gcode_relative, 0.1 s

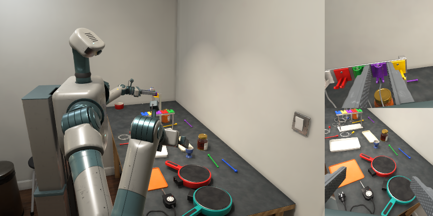R 368 -261 420, 34 77 -54, 91 -42 -2, 128. L 431 900 269, 97 16 -18, 16 -99 0, 32. Base. Camera 241 -1071 836, 12 93 -33, 99 -13 0

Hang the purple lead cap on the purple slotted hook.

T2 G91 G1 X-3.6 Y-1.1 Z0.5
